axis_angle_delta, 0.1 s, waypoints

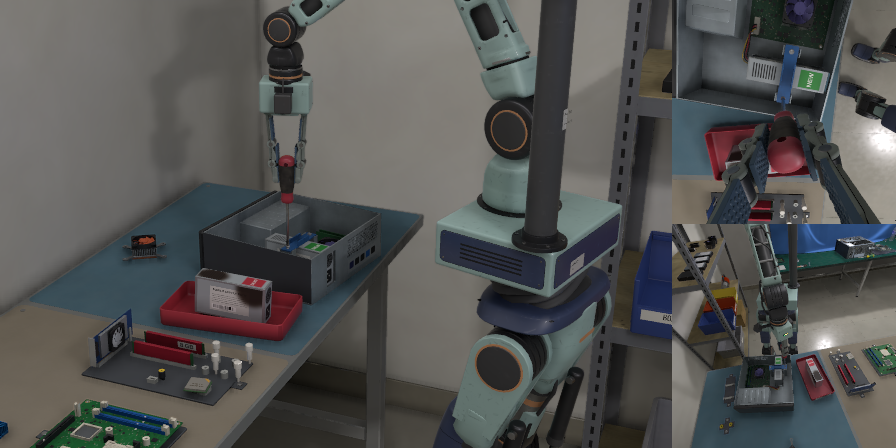R 475 110 259, 0 1 -100, -85 -53 0, 29. Base. Camera -775 1574 945, 56 -73 -38, -79 -61 0

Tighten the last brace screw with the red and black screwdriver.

position: 0.1 0.0 -0.4; rotation: -0.01 -0.01 -1.00 36.4; gripper: 1.9
base: 0.0 0.0 0.0
